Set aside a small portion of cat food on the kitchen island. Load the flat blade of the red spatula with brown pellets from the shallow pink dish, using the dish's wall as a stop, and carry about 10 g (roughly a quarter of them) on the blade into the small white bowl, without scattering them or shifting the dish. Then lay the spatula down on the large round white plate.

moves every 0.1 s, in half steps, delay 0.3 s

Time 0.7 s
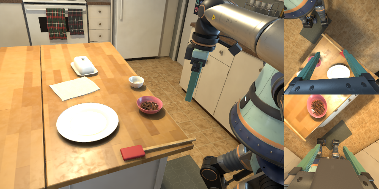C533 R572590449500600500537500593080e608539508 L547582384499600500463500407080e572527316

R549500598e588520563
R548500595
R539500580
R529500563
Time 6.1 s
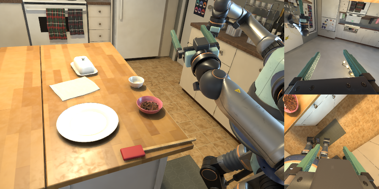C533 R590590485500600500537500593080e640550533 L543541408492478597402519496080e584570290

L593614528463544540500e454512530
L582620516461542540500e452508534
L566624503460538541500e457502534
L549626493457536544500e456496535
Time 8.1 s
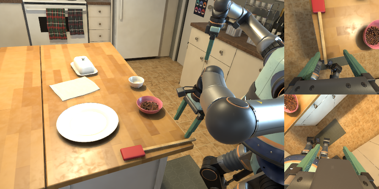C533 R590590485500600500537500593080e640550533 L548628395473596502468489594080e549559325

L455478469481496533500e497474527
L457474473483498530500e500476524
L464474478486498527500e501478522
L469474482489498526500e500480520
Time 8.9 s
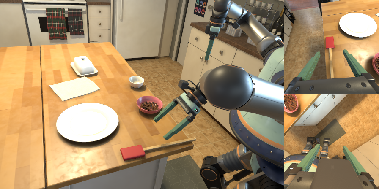C533 R590590485500600500537500593080e640550533 L527619382431568476467499594080e548547336

L489490495496500509500e500494509
L493494497
hold
hold
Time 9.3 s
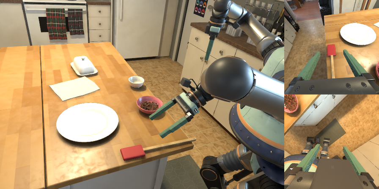C533 R590590485500600500537500593080e640550533 L523615380423557472466500594080e549544338

L501512498500500500460
L501528498
L498548499
L497562497500498500500
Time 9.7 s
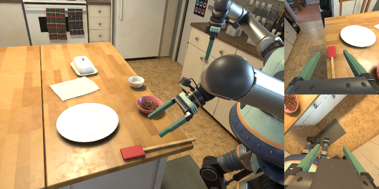C533 R590590485500600500537500593080e640550533 L522614379422556472466500594080e549544339

L497570497e482542527
L497568497e485542529
L499554497500500500500e489534521
L499536497
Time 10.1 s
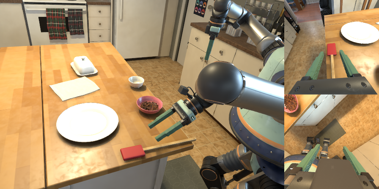C533 R590590485500600500537500593080e640550533 L522624379422556471466500594050e546550341

L498518499500500500500
hold
hold
hold
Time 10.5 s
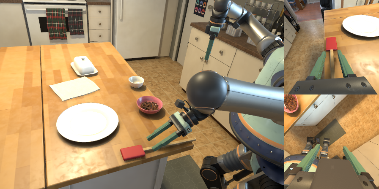C533 R590590485500600500537500593080e640550533 L521636378422556471465500594040e543558346

L502500501
L504504502
L504506502
L504508502
L504508502
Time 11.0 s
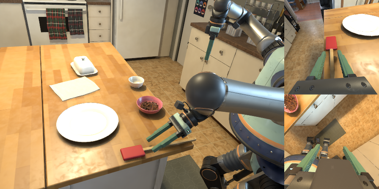C533 R590590485500600500537500593080e640550533 L521636378422556471465500594040e543558346

L501508503
L499508502
L500510500e499516497
L500510500e498516490
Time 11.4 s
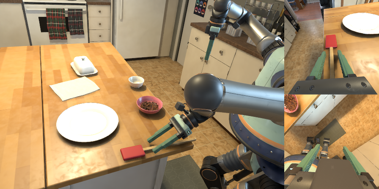C533 R590590485500600500537500593080e640550533 L522638379422556471465500594040e543559347

L500510500e499522488
L500508500
L500500500
hold
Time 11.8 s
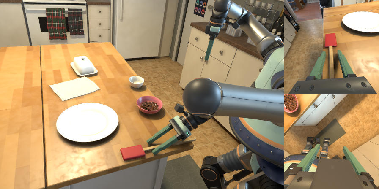C533 R590590485500600500537500593080e640550533 L522640379422556471465500594040e542563347

hold
hold
hold
hold
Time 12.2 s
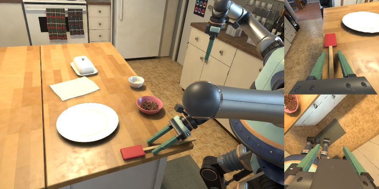C533 R590590485500600500537500593080e640550533 L522640379422556471465500594040e542564346

L501498498
L501496498
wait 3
L500500500500498500460
hold
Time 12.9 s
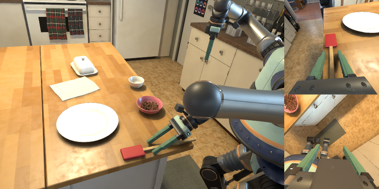C533 R590590485500600500537500593080e640550533 L522639379422556471465500594040e542563346

hold
hold
hold
hold
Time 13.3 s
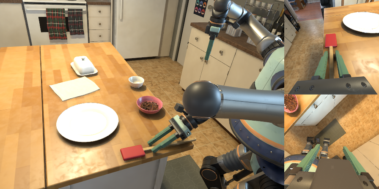C533 R590590485500600500537500593080e640550533 L522639379423556470464500593021e542563346

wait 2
L500486500501502498500e503484493
L499470502502504496500e507468488
L495446502502508495500
L488428501501514492500
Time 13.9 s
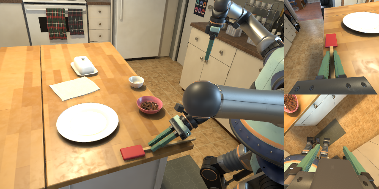C533 R590590485500600500537500593080e640550533 L522639379423556470464500593013e542563346

L486426507503522488500
L485440513504528486500e539478410
L487458520503534488500e536512409
L491476525502538490500e532524422
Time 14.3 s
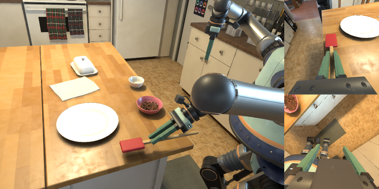C533 R590590485501600500537500593080e640550533 L521628379423560476470500596013e546553338

L493488525500538489500e528526440
L492490527500538489500e529522449
L492492527500536489500
L495492526499536488500
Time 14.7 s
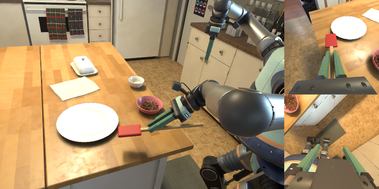C533 R590590485500600500537500593080e640550533 L518619384426567498497500600013e555554317

L497490527498538490500
L498492525498538490500
L496492524498536490500
L495492526496536489500
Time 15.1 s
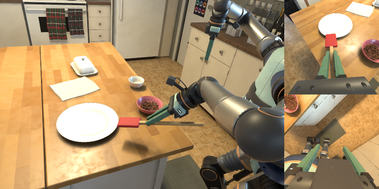C533 R590590485500600500537500593080e640550533 L517617389433573514521500598013e559556311

L498492525495538491500
L498492523495538491500
L498492523493538490500e498486505
L498492525492538492500e493484512
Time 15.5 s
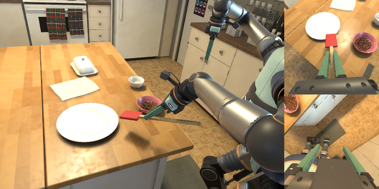C533 R590590485500600500537500593080e640550533 L516615394445578529547500588013e562556308

L497492523492536492500e490486518
L497492523492538492500
L497490521492538494500
L497490521491538496500
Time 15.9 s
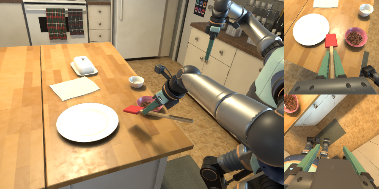C533 R590590485500600500537500593080e640550533 L516614400460583539570500572013e561554309

L497492521491536496500
L497492521489536495500
L497492521489538495500
L498492519491538496500
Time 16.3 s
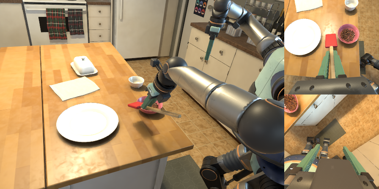C533 R590590485500600500537500593080e640550533 L515611404475587542587501549013e558552314

L496492518490538498500
L496492518489536500500
L496490520489536500500
L496490520489538500500
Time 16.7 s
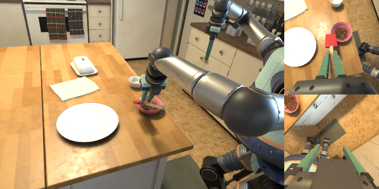C533 R590590485500600500537500593080e640550533 L515610409490591540597500524013e553551321

L495492517488536501500e485488548
L495492517490536502500
L492494518490536502500
L494500519490536502500
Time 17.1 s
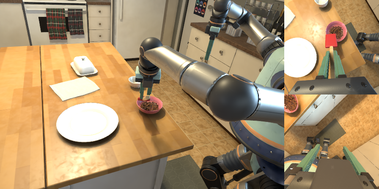C533 R590590485500600500537500593080e640550533 L514608413501594533600500496013e549550331

L493510516490532502500
L492518514492528503500
L492520509494520504500
L493516506497514503500
